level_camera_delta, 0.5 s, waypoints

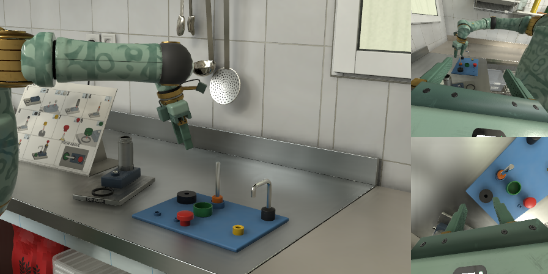R -53 370 1451, 26 96 11, 36 1 -93, 56. L -494 196 1589, 80 7 -60, -61 12 -79, 110. Base. Camera 546, 0 24 97, 100 -1 0

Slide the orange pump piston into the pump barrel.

R577525441506464491500 B500500500
